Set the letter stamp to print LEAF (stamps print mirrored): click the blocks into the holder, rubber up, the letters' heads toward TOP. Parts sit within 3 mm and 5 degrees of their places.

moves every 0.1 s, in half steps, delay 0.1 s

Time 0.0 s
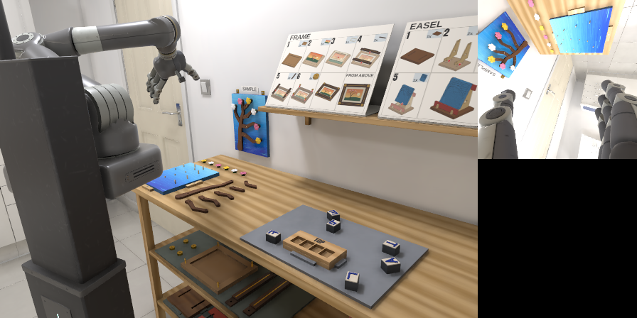C518 R437530584490565575411528464152t500408676i530590678m500590678r470590678e347495517

hold
Ri500503499r500503499
Ri500513494r500513494
Ri500520490r500520490
Ri500527483r500527483
Ri500521485r500521485
Ri500514489r500514489
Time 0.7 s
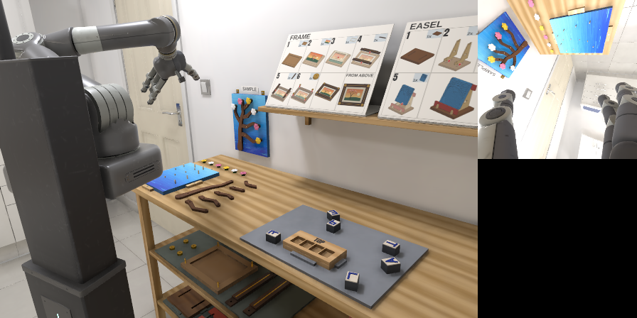C518 R437530584490565575411528464152t500407676i530614665m500590678r470614665e347495517

Ri500507494r500507494
hold
Rt500501500m500499500
R501500497t500509500m500491500
R503502497t500512500m500488500
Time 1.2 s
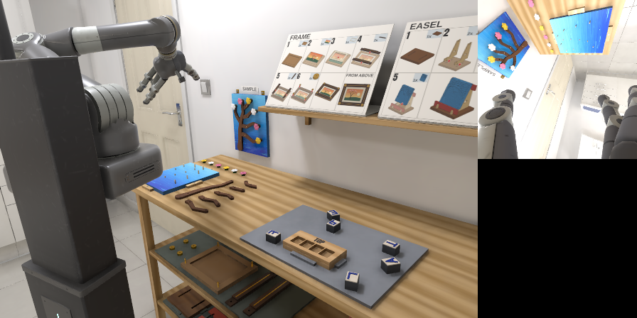C518 R437530584490565575411528464152t500410676i530624657m500587679r470624657e347495517

R507506489496498499500t500511499m500489499
R515510481491496499500t500509499m500490499
R529518466487496498500t500507500m500489500
R541528450480494498500t500507500m500488500
R551538434474492498500t500507500m500488500
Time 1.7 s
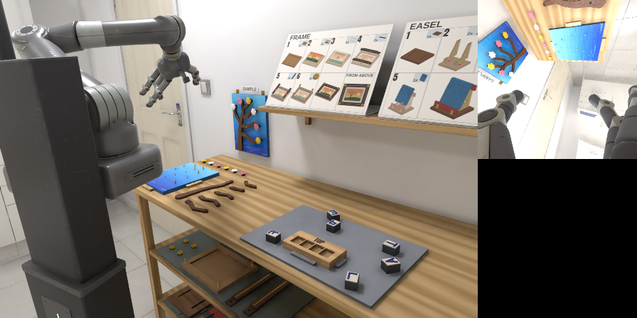C518 R442533578489571569412526460123t500424676i530624657m500570678r470624657e351489517

R562546422469492495500t500507500m500488500
R567554414466490492500t500508500m500488500
R570560409463490490500t500508499m500488500
R571562406463490489500t500509500m500488500
R573564406463492489500t500509500m500488500
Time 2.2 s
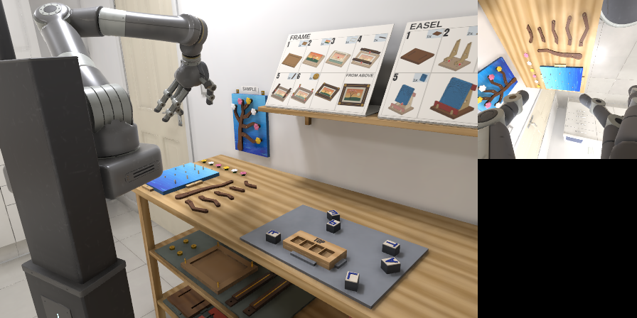C518 R460548554489589544418517445093t500435676i530625657m500551678r470625657e368476522

R573566404462492487500t500510500m500488500
R573568404462492485500t500510500m500488500
R571568406464494484500t500510500m500489500e548540552
R571568406465494482500t500510500m500495500
R571568405465494482500t500511500m500496500
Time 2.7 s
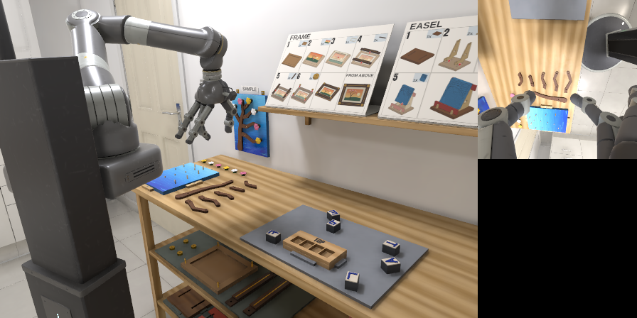C518 R482569524500600508426506433061t500449676i530624657m500533678r470624657e387482537

R571568405466494479500t500512500
R571570405466494477500t500512500
R570570403468496477500t500503500m500499500
R571570405469496476500t500511497i500497503m500482495r500497503
R569570405471496475500t500505500i500501500m500499500r500501500
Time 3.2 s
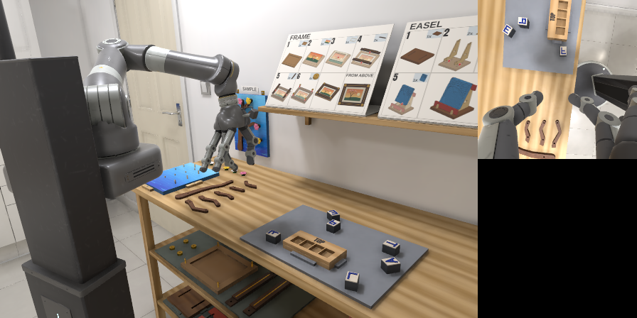C518 R500587500516597482430499429047t500461676i530624657m500531678r470624657e397500549

R563570413473496475500t500512497i500498502m500487496r500498502
R555568422476496478500t500501501i500501499m500509502r500501499
R543564436481496481500
R533562452486498483500i500503497r500503497
R521552468492500488500e504582499
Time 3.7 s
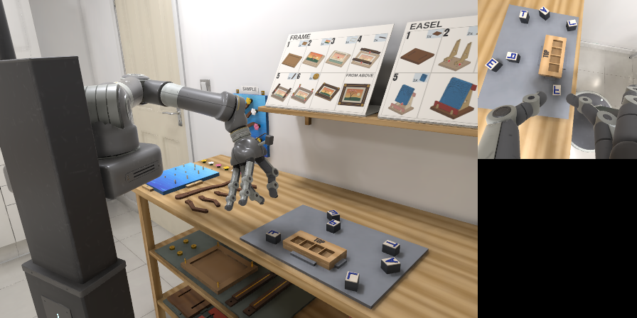C518 R516607478535586462432496427039t500467676i530622659m500530678r470622659e409534556

R512542484496498493500i500503497r500503497
R506532494
R501522497499500498500i500504496r500504496
R500514500
hold
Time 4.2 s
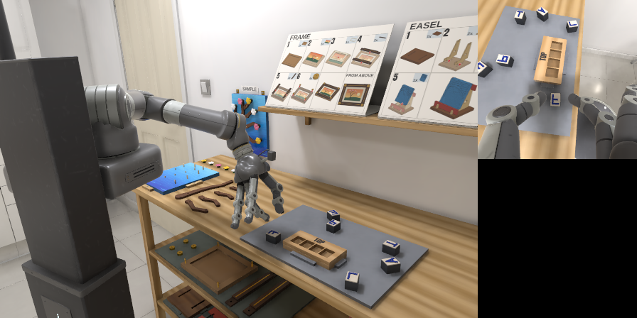C518 R518615475538584461432496427041t500467676i530622659m500531678r470622659e409544555

hold
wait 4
R500522500
R500542500
R500544500
R497540499
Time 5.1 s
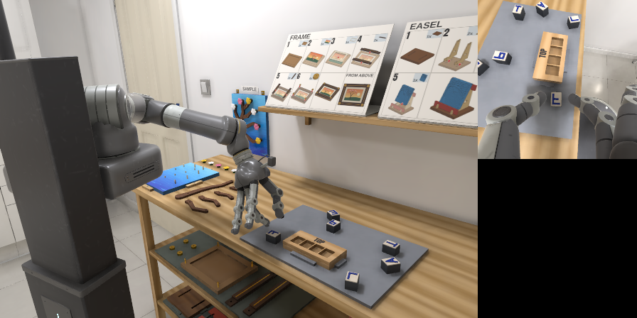C518 R518621476538584461432496427041t500467676i530622659m500531678r470622659e409549555

R498536501500502500500
R498532501
R498528501e496522495
R500522500e496522495
R500516500
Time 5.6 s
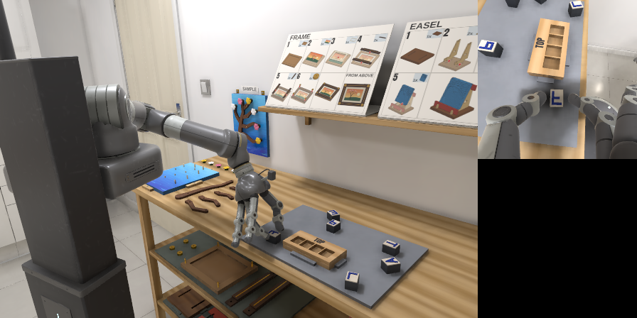C518 R518630476538584460431496427041t500467676i530622659m500531678r470622659e408554553

R500510500
R500504500
hold
R500500500
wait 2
Rt500505500i500503498m500496500r500503498
hold
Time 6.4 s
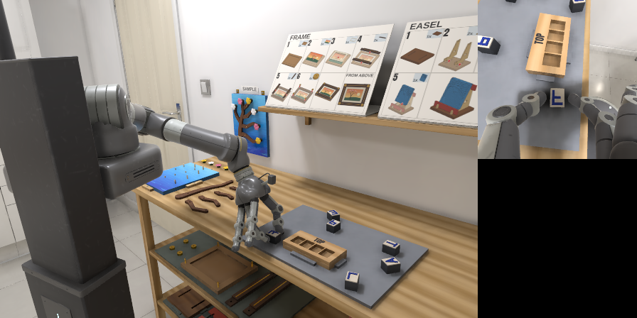C518 R517632476538584460432496427041t500467676i530622659m500531678r470622659e408556553

Rt500505500m500495500
Rt500505500m500496500
Rt500505500m500496500
Rt500505500m500496500
Rt500505500m500496500
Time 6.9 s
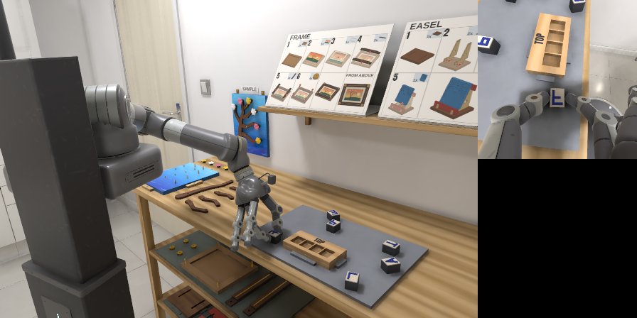C518 R517632476538584460432496427027t500474676i530625657m500524678r470625657e408556553

Rt500502499m500496499
Rt500508497i500495504m500488496r500495504
Rt500513495i500493506m500479492r500493506
R500490500t500515495i500492506m500477491r500492506
R500474500t500515495i500492506m500477491r500492506
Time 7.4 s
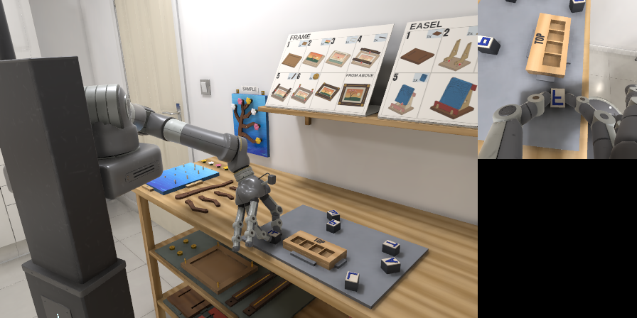C518 R517632476538584460432496427023t500476676i530620661m500522678r470620661e408556553

R500454500i500492506r500492506
R502432499i500492505r500492505
R503436497500508500500i500492505r500492505
R507466496500520500500i500492505r500492505e518478505
R515490495498534501500i500492505r500492505e535504499
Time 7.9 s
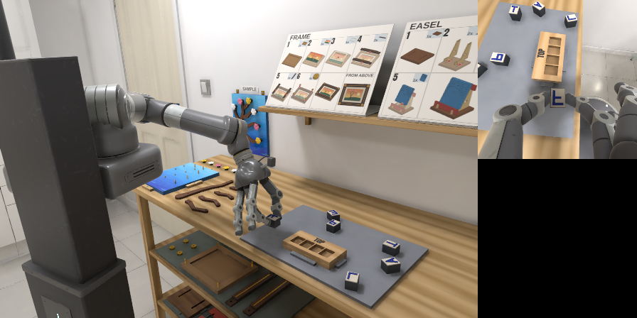C518 R518618475535584458426497432022t500477676i530606670m500522678r470606670e411545555

R523498493498550501500i500492505r500492505e556510499
R526500490500560500500i500491504r500491504e578514494
R530500489500564500500
R529502487500566500500
R529502485500566500500
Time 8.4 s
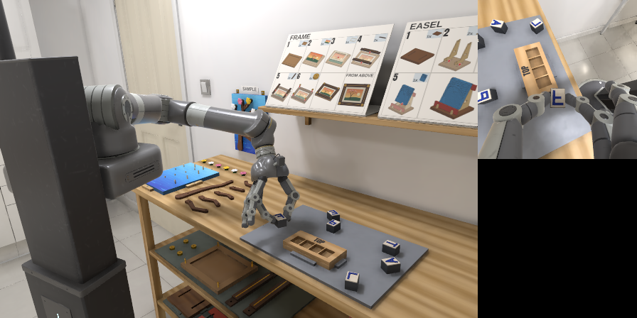C518 R525618472506584446402496483022t500477676i530595676m500522678r470595676e432548553

R529500485500566500500
R529500485500566500500
R531500484500566500500
R530500482500564500500
R526500483500562500500
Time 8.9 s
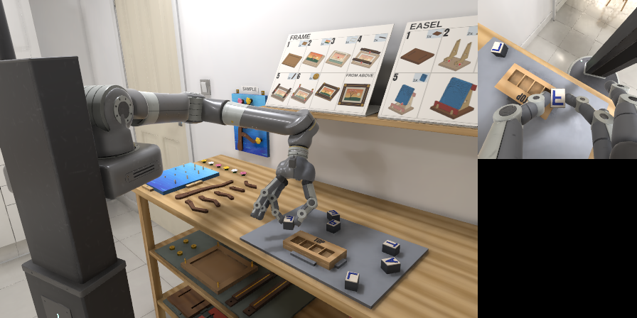C518 R532618468472583452411497545022t500477676i530595676m500522678r470595676e463546543

R522500485502558499500
R519502488502546499500
R513506489502530499500
R507510496500516500500
R502516499500506500500
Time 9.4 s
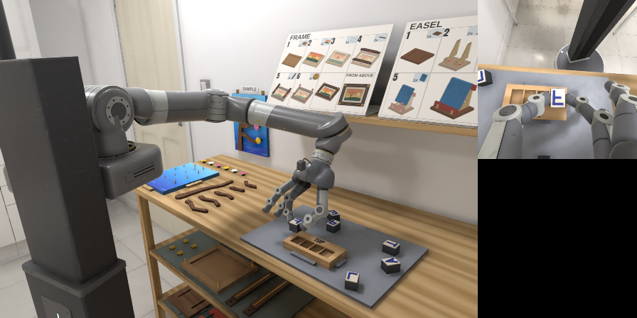C518 R536618465457583466434496575022t500477676i530595676m500522678r470595676e478545533

R500516500
R500510500502500499500
R498504501
hold
R500500500
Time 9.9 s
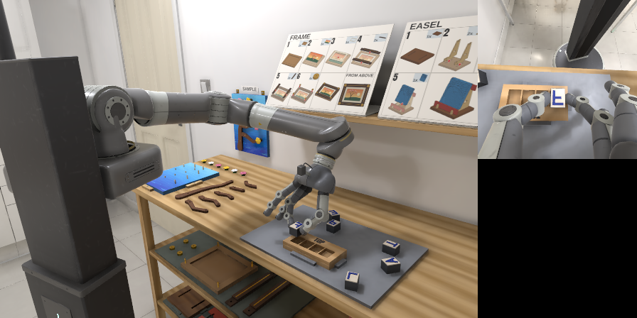C518 R536621465456584467435496576022t500477676i530595676m500522678r470595676e479546531

hold
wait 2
R501504497
R503508497
R503512497500502500500
R501516497
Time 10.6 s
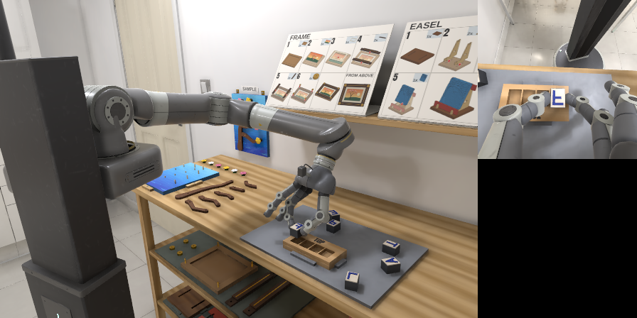C518 R537622465456584467435496576022t500477676i530595676m500522678r470595676e480547531

R499516498
R500514500
R500512500
R500510500
R500506500
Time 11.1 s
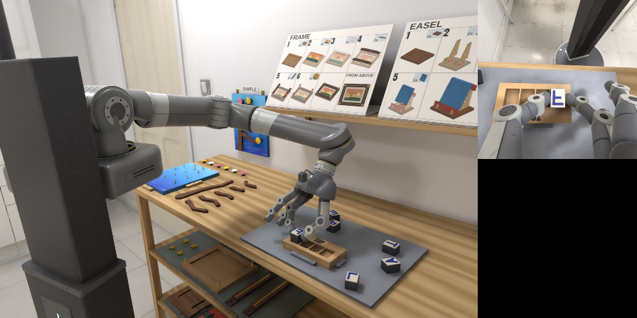C518 R537626465456584467436496577022t500477676i530595676m500522678r470595676e480550530

R500504500
R500504500
hold
hold
hold
hold
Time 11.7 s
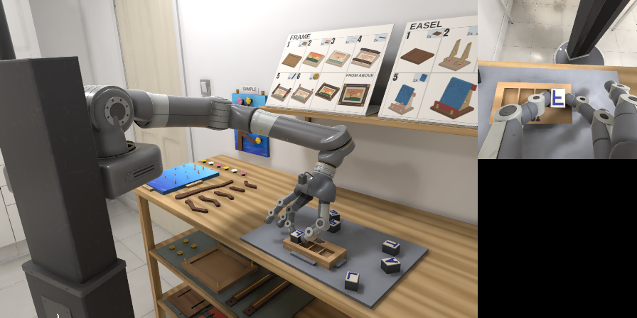C518 R537628465456584467436496577022t500477676i530595676m500522678r470595676e480550530

Rt500507498m500488496
R500502500t500501500m500499500
Rt500499500m500501500
R500498500t500497500m500502500
R500488500t500496500m500503500
R498480501t500492500i500509496m500506500r500509496
R497474503i500516492r500516492
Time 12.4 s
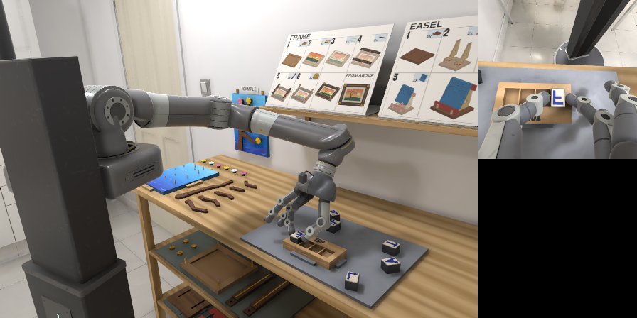C518 R537626465456584467436496577030t500473676i530595676m500526678r470595676e480550530

R494470506i500517490r500517490
R486476517i500516489r500516489e484494516
R481488527i500514490r500514490e471510522
R478498530e469524520
R479506526i500506495r500506495e472520517
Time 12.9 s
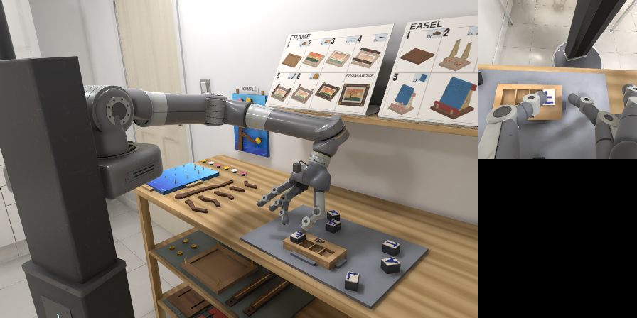C518 R533621469456584467436496576040t500467676i530620661m500531678r470620661e476548533

R488512516e484512509
R495518506i500502498r500502498e496514499
R498522501
R498528501
R499532503
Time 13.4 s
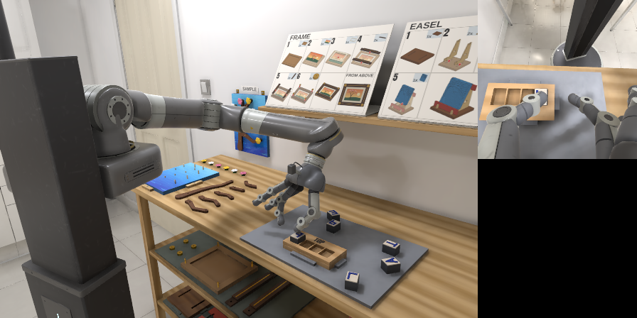C518 R531623472457584466436498576038t500470675i530624657m500531678r470624657e472553535

R497536503
Rt500496502
Rt500494503
hold
Rt500493504
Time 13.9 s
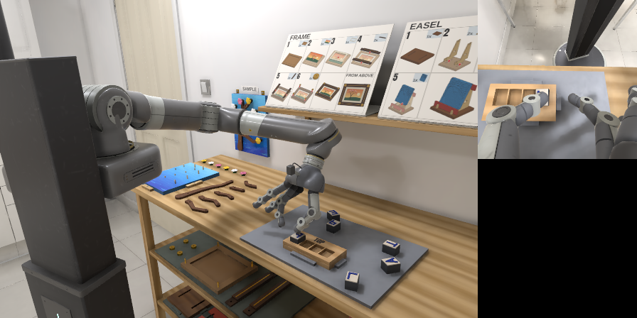C518 R531624472458583464436501577037t500471674i530624657m500531678r470624657e471554536

R497530505t500492504
R497522505t500491505
R497512503
R498494501t500491504
R503478495508498504500
R513476475507494502500t500496501
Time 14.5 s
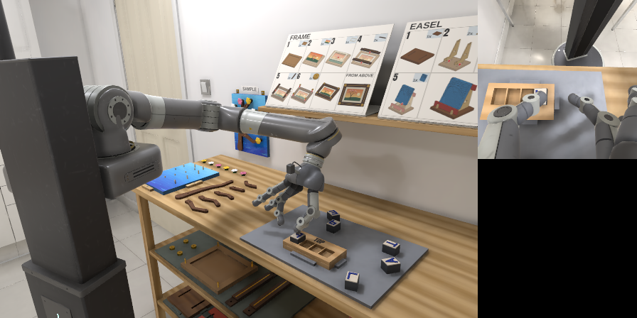C518 R531622472457584466436498576044t500464678i530624657m500531678r470624657e472551536

R522486457506490498500t500503498
R537496432505486496500t500505498
R548498414506480494500t500504498
R554498404508478493500
R554498404508478491500
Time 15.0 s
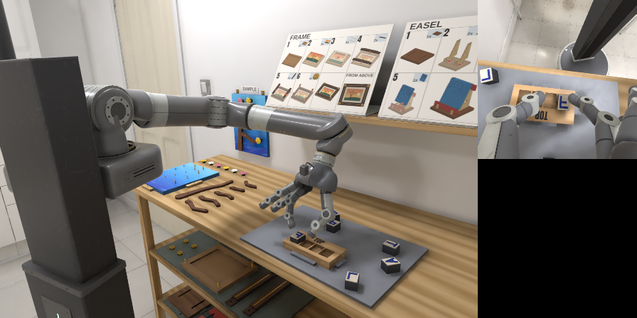C518 R539619458463586466427496569042t500465677i530624657m500531678r470624657e480549530

R556500403508476491500
R554500404508476491500
R552502406508478491500e545500442
R548504414508480493500
R537512436505484494500
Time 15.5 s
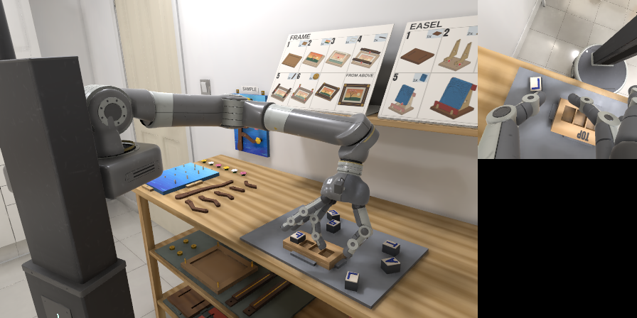C518 R556620429476591467413495550041t500466676i530624657m500531678r470624657e497547510

R523516461503490495500
R509514482
R503510497499498498500
hold
hold
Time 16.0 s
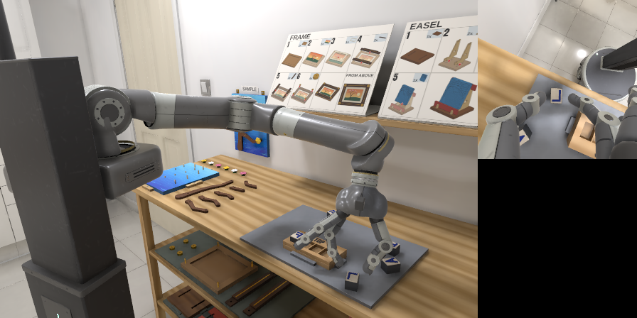C518 R561623421480592468410496544041t500466676i530624657m500531678r470624657e499548506

hold
hold
hold
R499514498
R499526498
R497528499
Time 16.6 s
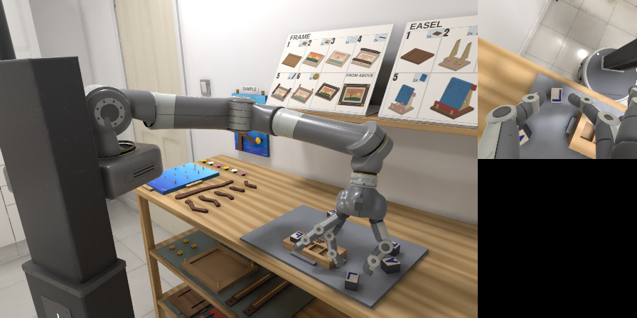C518 R561624421480592468410496544041t500466676i530624657m500531678r470624657e499549506

R498524501
R498520501502500499500
R499516498
R499512498
R500508500
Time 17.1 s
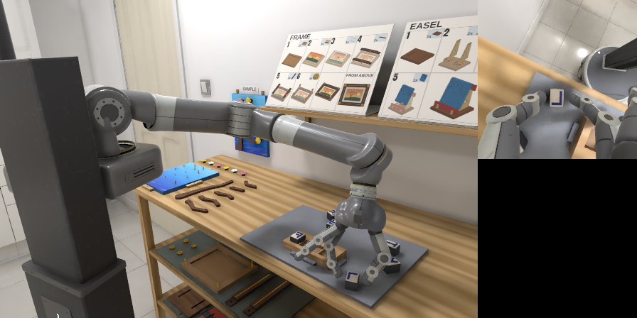C518 R560631421480593468410496544041t500466676i530624657m500531678r470624657e499552505

R501504502
hold
hold
Rt500505500m500495500
Rt500506500
Rt500506500m500495500
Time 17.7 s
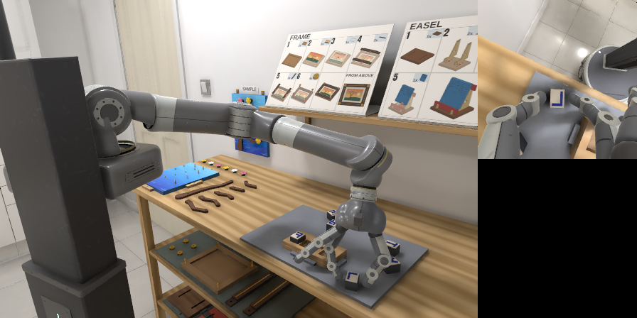C518 R560632421480593468410496544037t500468676i530624657m500528678r470624657e499553505

Rt500506500m500495500
Rt500506500m500495500
Rt500506500m500495500
Rt500501499m500499499
Rt500506497i500498502m500490496r500498502
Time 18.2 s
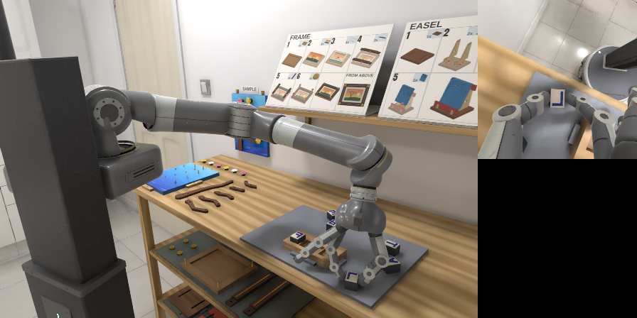C518 R560632421480593468410496544025t500475677i530624657m500523679r470624657e499553505

Rt500511496i500493506m500481493r500493506
Rt500515494m500476490
R500498500i500492506m500477491r500492506
R500484500t500515494i500492506r500492506
R500464500t500515495i500492506r500492506
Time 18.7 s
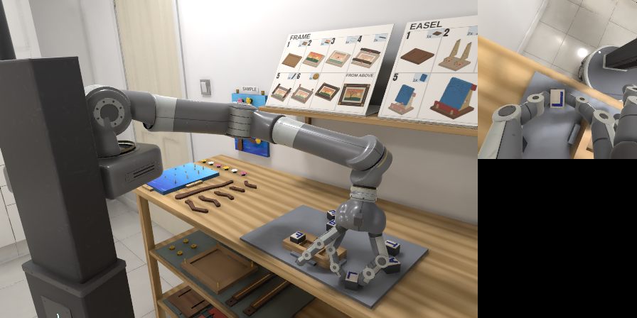C518 R560632421480593468410496544022t500476675i530617663m500521677r470617663e499553505

R498440501i500492505r500492505e499472511
R498426501500498500500i500492505r500492505
R499450503500494500500i500492505r500492505
R497480505498488501500i500492505r500492505
R497496509498476501500i500493504r500493504
